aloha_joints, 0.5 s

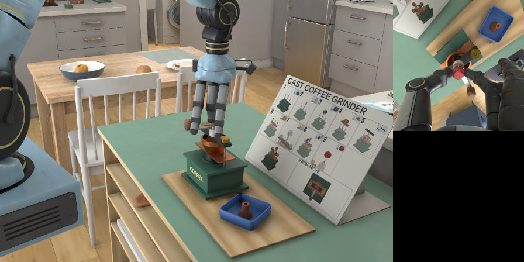R joints -33 36 -26 105 21 43 141, 690 150 1002, 0 -1 -100, -82 -57 0, 23, tips 0 -24 175, 30 95 176, 0 22 177, -30 106 171. Torso joints 566. Camera -69 -703 1445, 58 71 -39, 78 -63 0
[-0.576, 0.630, -0.447, 1.838, 0.371, 0.759, 2.469, 0.15, 0.000, -0.024, 0.175, 0.030, 0.095, 0.176, 0.000, 0.022, 0.177, -0.030, 0.106, 0.171, 0.566]

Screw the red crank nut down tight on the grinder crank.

[-0.592, 0.637, -0.473, 1.836, 0.394, 0.765, 2.554, 0.04, 0.000, 0.000, 0.164, 0.030, 0.095, 0.176, 0.000, -0.015, 0.158, -0.030, 0.108, 0.171, 0.566]
